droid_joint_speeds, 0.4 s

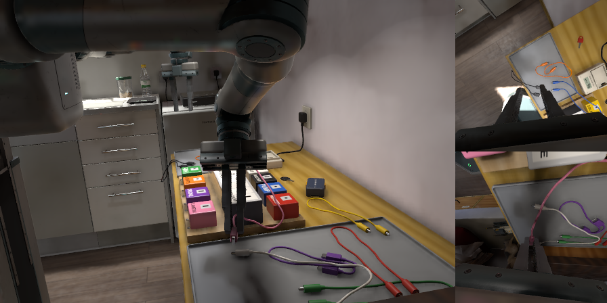R joints 90 29 -119 119 86 -103 16, 433 -281 96, -16 -62 -77, 97 -25 -1, 11. L joints 97 89 -96 127 -89 91 -73, 397 491 213, -1 0 -100, 94 -35 -1, 46. Torso joints 712. Base. Camera 334 -862 400, 16 95 -26, 98 -18 -6

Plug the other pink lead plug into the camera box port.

[0.18, 0.03, 0.17, -0.06, 0.47, 0.11, -1.01, 1.00, -0.01, 0.00, 0.00, 0.00, -0.01, -0.01, 0.00, 0.64, 0.004, 0.000, 0.000, 0.000]
